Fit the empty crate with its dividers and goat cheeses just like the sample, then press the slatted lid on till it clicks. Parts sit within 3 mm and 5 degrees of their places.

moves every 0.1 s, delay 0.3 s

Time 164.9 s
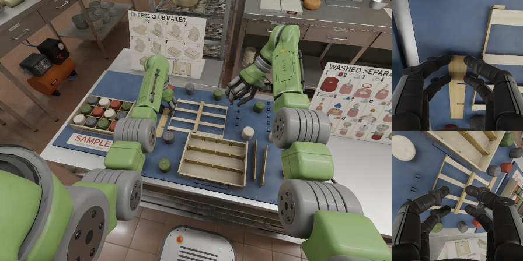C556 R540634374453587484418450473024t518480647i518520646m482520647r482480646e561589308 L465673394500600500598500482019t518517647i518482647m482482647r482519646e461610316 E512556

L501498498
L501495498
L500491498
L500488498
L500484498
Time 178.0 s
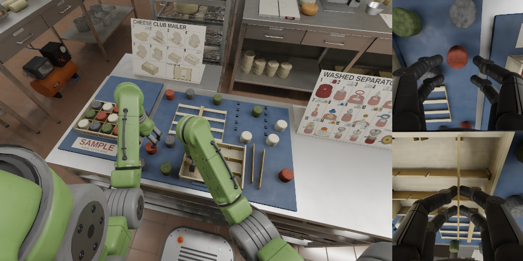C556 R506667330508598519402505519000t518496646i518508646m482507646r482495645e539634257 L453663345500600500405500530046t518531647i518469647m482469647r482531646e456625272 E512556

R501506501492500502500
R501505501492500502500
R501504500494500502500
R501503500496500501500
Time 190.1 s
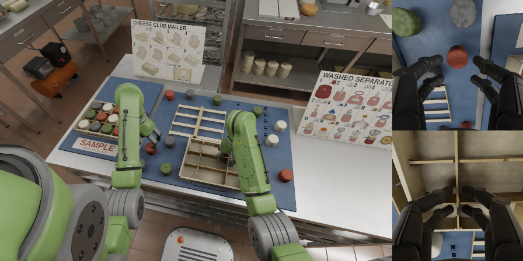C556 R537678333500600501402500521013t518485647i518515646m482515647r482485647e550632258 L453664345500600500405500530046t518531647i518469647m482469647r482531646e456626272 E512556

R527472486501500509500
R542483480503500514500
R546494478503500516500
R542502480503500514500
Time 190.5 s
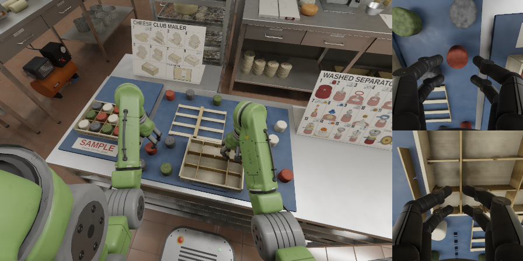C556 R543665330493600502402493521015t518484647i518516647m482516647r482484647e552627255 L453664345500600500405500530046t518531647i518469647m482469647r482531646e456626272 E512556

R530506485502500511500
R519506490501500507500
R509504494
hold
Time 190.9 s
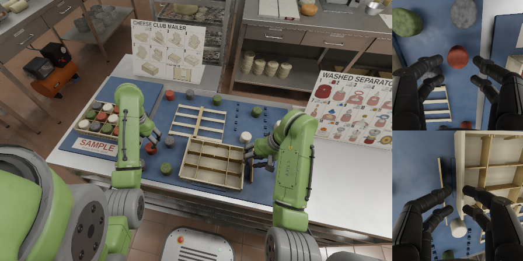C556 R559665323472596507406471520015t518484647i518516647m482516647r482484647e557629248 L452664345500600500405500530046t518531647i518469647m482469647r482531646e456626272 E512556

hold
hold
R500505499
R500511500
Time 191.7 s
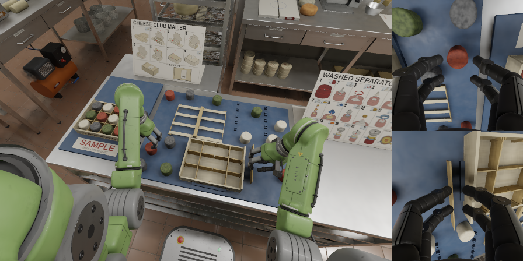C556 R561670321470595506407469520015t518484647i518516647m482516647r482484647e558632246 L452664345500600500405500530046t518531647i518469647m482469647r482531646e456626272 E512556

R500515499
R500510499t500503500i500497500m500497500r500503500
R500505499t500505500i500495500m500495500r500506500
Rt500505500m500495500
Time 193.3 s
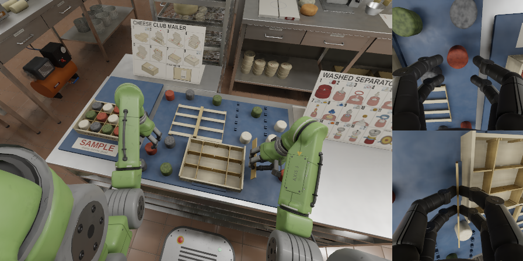C556 R556663321472596505406472520000t518494646i518507646m482507646r482494646e557627247 L452664345500600500405500530046t518531647i518469647m482469647r482531646e456626272 E512556

R442499500491499490500
R449503500492499491500
R462505500494499494500
R475505499496500496500
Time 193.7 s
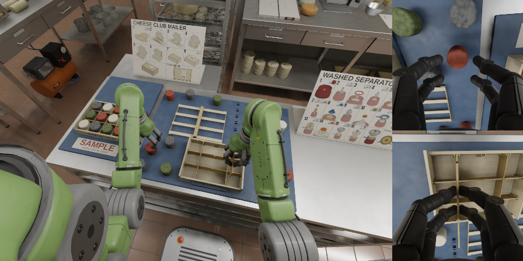C556 R532659321489599491403492521000t518494646i518507646m482507646r482494646e550620255 L453664345500600500405500530046t518531647i518469647m482469647r482531646e456626272 E512556

R489503499
hold
hold
R501499499
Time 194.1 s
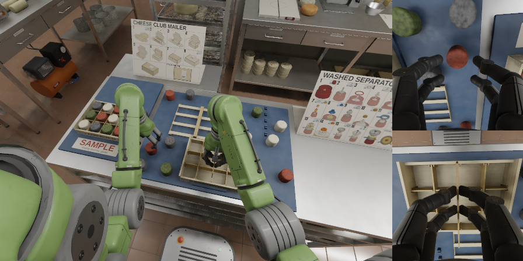C556 R520661321497599484402501521000t518494646i518507646m482507646r482494646e545617260 L453664345500600500405500530046t518531647i518469647m482469647r482531646e456626272 E512556

R500500499 L500500499
R500503501497499500500 L500504499
R501506502494499500500 L501509499
R502508502495500500500 L501514500501499499500
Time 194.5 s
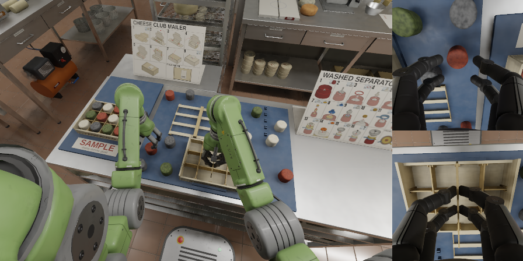C556 R520661322497599484402500521000t518494646i518507646m482507646r482494646e545617260 L452664345500600500405500530046t518531647i518469647m482469647r482531646e456626272 E512556

R502510500 L501517500
R501509499501500500500 L501517499
R501506500502500500500 L501515498
R501506499505500499500 L500511498
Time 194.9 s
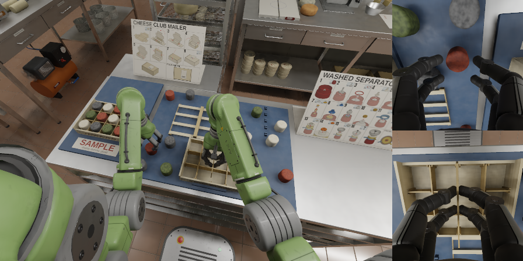C556 R520665322497597477402502521000t518494646i518507646m482507646r482494646e544617263 L453670345501600500404501529046t518531647i518469647m482469647r482531646e456630271 E512556

R500508499507500498500 L500507498
R500509497508500498500 L500503499
R500508496509500498500
R500507496508500499500
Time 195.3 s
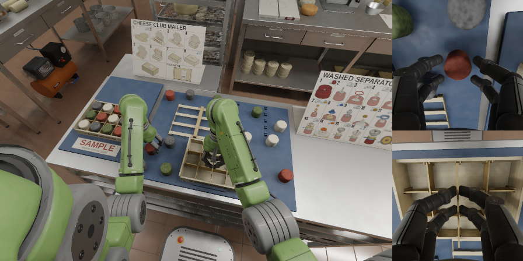C556 R520668323498599484402502521000t518494646i518507646m482507646r482494646e545622261 L453675345501600500404500529046t518531647i518469647m482469647r482531646e456633270 E512556

R500506497506500499500
R500505497504500499500
R500505498503500500500
R500505498502500500500
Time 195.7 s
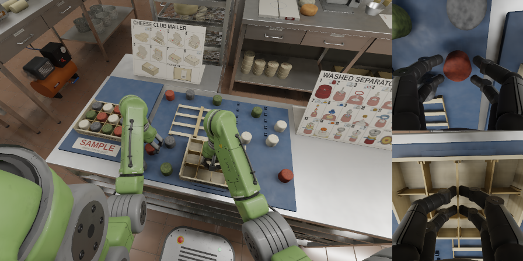C556 R520672322501600495402502521000t518494646i518507646m482507646r482494646e546629255 L453676345501600500404500529046t518531647i518469647m482469647r482531646e456633270 E512556

R500506497
R500506497
R500507498
R500508498
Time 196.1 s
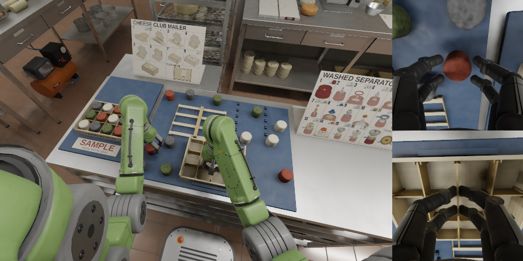C556 R520674321501600498402501521000t518494646i518507646m482507646r482494646e546631253 L453676345501600500404500529046t518531647i518469647m482469647r482531646e456633270 E512556

R501508498
R501507499501500500500
R500506499
R500504499
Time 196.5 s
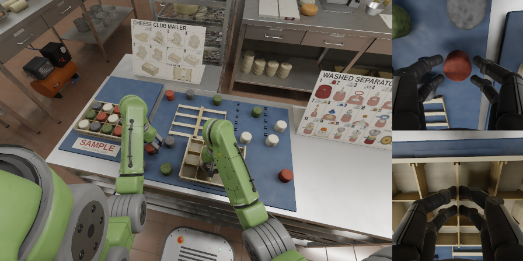C556 R520678321501600498402502521000t518494646i518507646m482507646r482494646e546633252 L453676345501600500404500529046t518531647i518469647m482469647r482531646e456633270 E512556

hold
hold
Rt500517491i500475485m500475485r500526484 Lt500497500i500503500m500503500r500498500
Rt500506497i500491496m500491496r500510496 Lt500492500i500508500m500508500r500492500
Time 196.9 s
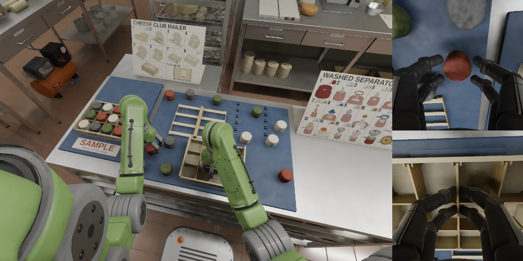C556 R520680321501600499402501521000t518494646i518507646m482507646r482494646e546634252 L453676345501600500404500529046t518531647i518469647m482469647r482531646e456633270 E512556

Rt500499500i500501500m500501500r500499500 Lt500489500i500511500m500511500r500488500
Rt500499500i500501500r500499500 Lt500496499i500506499m500506499r500495499
Rt500498500i500501500m500501500r500499500 Lt500496498i500506498m500506498r500495498
Ri500502500m500501500r500499500 Lm500506498
Rt500495500i500505500m500505500r500493500 Lr500495499
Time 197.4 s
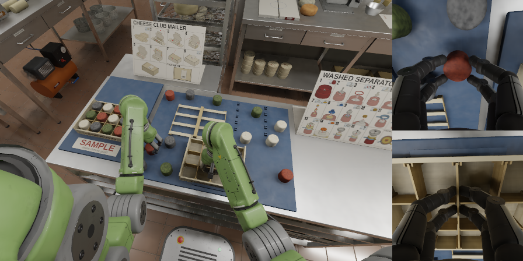C556 R520680321501600499402501521001t518492646i518509646m482509646r482492647e546634252 L453676345501600500404500529032t518524647i518476647m482476647r482524647e456633270 E512556

Rt500494500i500506500m500506500r500492499
Ri500504500r500494500
Rm500502500r500498500
R500497499 L501497499
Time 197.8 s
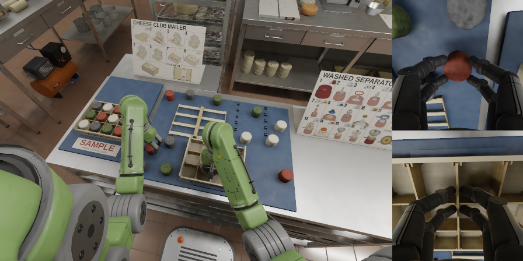C556 R520680321501600499402502521007t518489646i518512646m482511646r482489647e546634252 L453676345501600500404500529031t518524646i518477646m482477646r482524646e456633270 E512556

R500488499 L501488499
R502478500t500497500i500503500m500503500r500497500 L502477499
R511469504t500491500i500509500m500509500r500491500 L508465499
R522464509t500486500i500514500m500514500r500486500 L518459500
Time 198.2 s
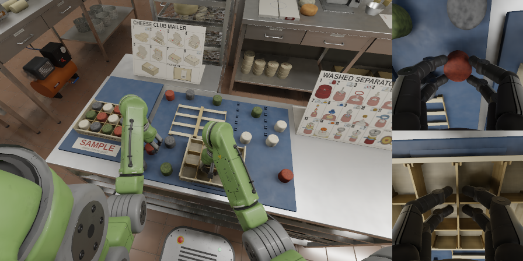C556 R519678321501600499402501521013t518485646i518515646m482515647r482485647e546633252 L453674345500600500404500529031t518524646i518477646m482477646r482524646e456632270 E512556

R538472517500499500500t500487500i500513500m500513500r500487500 L538469500500499500500
R552483524500498500500i500509500 L557485499499498500500
R558491527500498500500 L566495496499497500500
R559495528501498500500m500502500 L567498492500497500500
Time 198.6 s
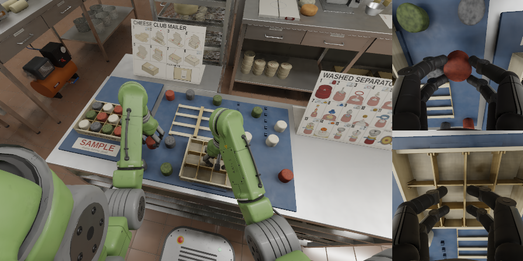C556 R529665326501600499402501520038t518472646i518527647m482527647r482473647e548626256 L462660345500600501404500529031t518524646i518477646m482477646r482524646e458623272 E512556

R558497528501498500500e508499512 L565501484500497500500e513490496
R558498527501498500500 L562502478500497499500e513492494
R558500527500498499500 L556503474e511497494
R557502527501497499500 L550505473500498499500e510500495
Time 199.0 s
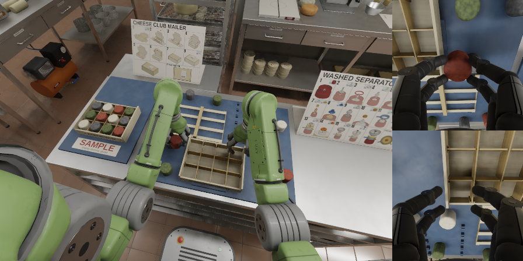C556 R553663338500600499402500517046t518469646i518531647m482531647r482469647e553623264 L489659341499600500403499525031t518524646i518477646m482477646r482524646e464619272 E512556

R554503527 L538505477500498499500
R548503524501498500500 L524504484
R536503518 L512502492
R523503512
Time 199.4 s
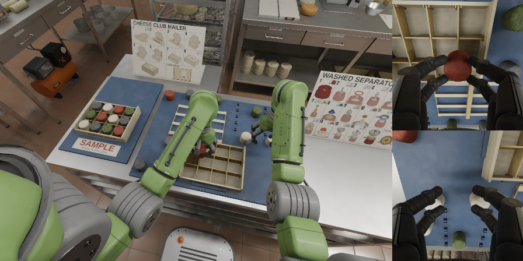C556 R578663350500600499401500514046t518469646i518531647m482531647r482469647e562619277 L510660332499600501402499521031t518524646i518477646m482477646r482524646e468617270 E512556

R511502505
L498499498500499499500
R499499499
Re498486497
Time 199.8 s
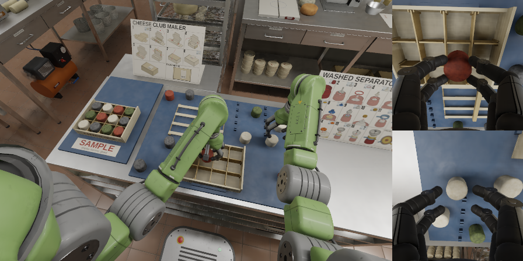C556 R589665355499600499401499513046t518469646i518531647m482531647r482469647e568616283 L513661329500600500402500521031t518524646i518477646m482477646r482524646e468617269 E512556

Re499486497
hold
hold
hold
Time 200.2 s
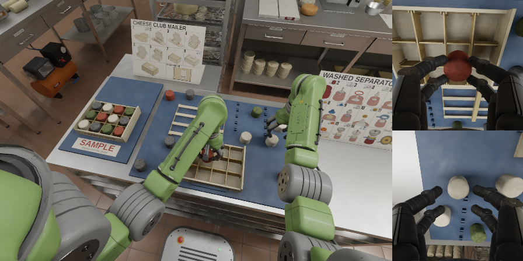C556 R589665356500600500401500513046t518469646i518531647m482531647r482469647e568614283 L513661329500600500402500520031t518524646i518477646m482477646r482524646e468617269 E512556

hold
R498499498 L499499499
L498499499
hold
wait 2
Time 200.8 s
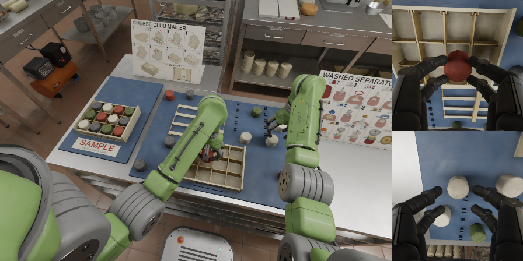C556 R589665355500600500401500513046t518469646i518531647m482531647r482469647e568614282 L513661329500600500402500520031t518524646i518477646m482477646r482524646e468617269 E512556

R499503499 L500504499
R499508499 L500510499
R499514499 L500515499
R500517499 L499519499500501500500
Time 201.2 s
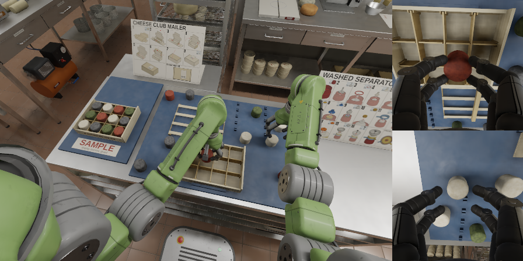C556 R589665355500600500401500513046t518469646i518531647m482531647r482469647e568614282 L513662329500600500402500520031t518524646i518477646m482477646r482524646e468618269 E512556

R499517499e499504499 L499520499
R499515499 L500518499500500500500
R499511499 L500513499
R500507499501500500500t500502500i500497500m500497500r500503500 L499508499t500498500i500503499m500504499r500496499
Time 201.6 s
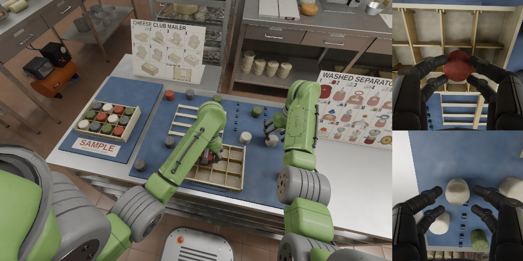C556 R589672355500600499401500513046t518469646i518531647m482531647r482469647e567617282 L513670329500600500402500521031t518524646i518477646m482477646r482524646e468622268 E512556

R500503499t500508500i500492500m500492500r500509500 L499504499t500499500i500501500m500501500r500499500
Rt500512500i500488500m500489500r500511500 Lt500501500i500499500m500499500r500501500
Rt500503500i500495499m500494499r500505499 Lt500501500i500499500m500499500r500501500
Rt500502499i500494498m500494498r500505498 Lt500502500i500498500m500498500r500502500
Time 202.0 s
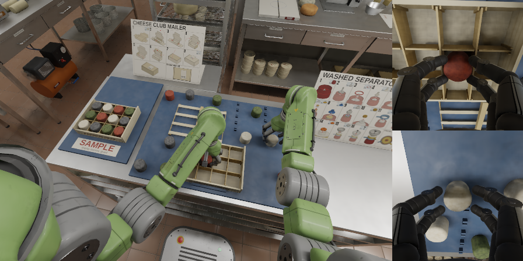C556 R589676355499600500401499513040t518472646i518528647m482528647r482472647e567618281 L513674329500600500402500521032t518524646i518477646m482476646r482524646e468624268 E512556

Rm500495498 Lt500502500i500497500m500497500r500503500
Ri500497499m500497499r500504499 Li500498500m500498500
Lt500502500i500497500m500497500r500502500
R499497499 L499497499t500503500i500497500m500497500r500503500
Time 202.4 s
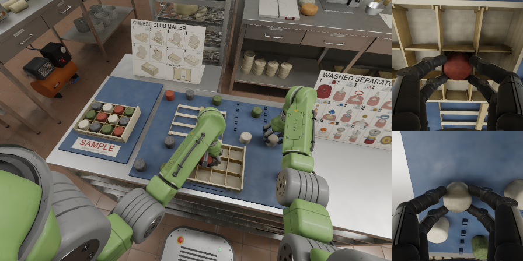C556 R589676355500600500401500513032t518476646i518523646m482523646r482476646e567618281 L513674329500600500402500521036t518526646i518474646m482474647r482526646e468624268 E512556

R499489499 L499489500t500508500i500492500m500492500r500508500
R499479499 L496480502500502500500i500492500m500492500
R498466498 L482476510497510501500t500505500m500494500
R492458496 L467478518494520503500
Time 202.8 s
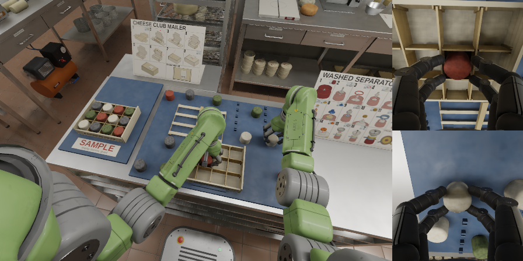C556 R589674355500600500401500513032t518476646i518524646m482523646r482476646e567618281 L513672330500600500402500521044t518531646i518470646m482470647r482530646e468623268 E512556

R474466488 L457483522491531505500
R455481479499501500500t500503499i500496499r500505498 L452489519489539506500
R446491474499502500500m500496499r500506498 L449493513490542508500
R444495472500502500500r500506499 L448495506492543511500
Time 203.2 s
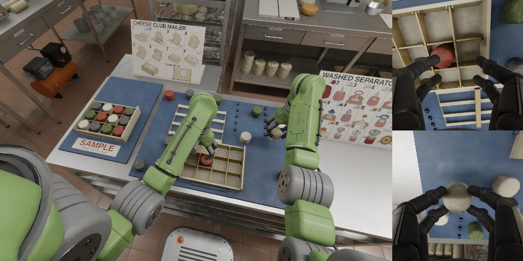C556 R584660353500600501401500513032t518476646i518524646m482523646r482476646e565613280 L501664336495600492412499548055t518535646i518464646m482464647r482535646e468617274 E512556

R444499472499502500500i500495499r500505499 L447497498493543513500
R444501472499503500500 L445498491495543513500
R445503473 L444500484497542513500
R447504474499502501500e491504489 L444501479499541514500e481532454
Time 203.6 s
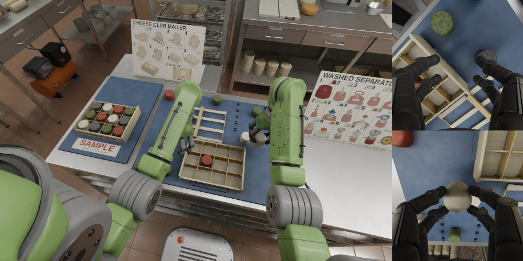C556 R562658342500600501401500516031t518476646i518524646m482523646r482477646e556616267 L479661339475596488457500590055t518535646i518464646m482464647r482535646e466614276 E512556

R451504476499502501500 L446502476501538514500
R456505478500502501500e491500483 L450503476502534512500e480528441
R465505482 L460502478503527510500
R476505487500501501500 L472502484503520507500
